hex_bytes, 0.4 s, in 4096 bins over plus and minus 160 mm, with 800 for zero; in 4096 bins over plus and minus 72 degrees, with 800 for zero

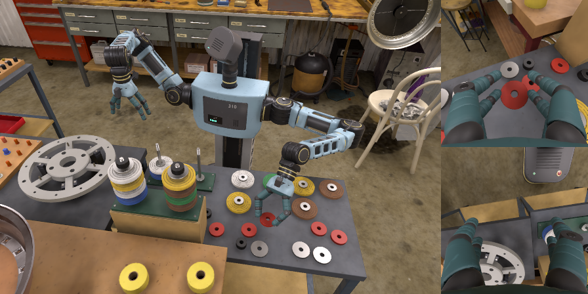R -341 624 897, 0 100 0, 96 0 -29, 112, tips 19 -66 131, 19 66 131, -19 66 131, -19 -66 131. L 151 754 512, -41 64 -65, -85 0 53, 40, tips 19 28 131, 19 -28 131, -19 -30 131, -19 30 131. Base. Camera 1610, 0 67 74, 100 -1 0

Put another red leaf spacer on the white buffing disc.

7FF7FC801800800800000800800800800800800800800800800800800A6BBA2627800800800A1A8008008008008008008008158048007EA804800800800
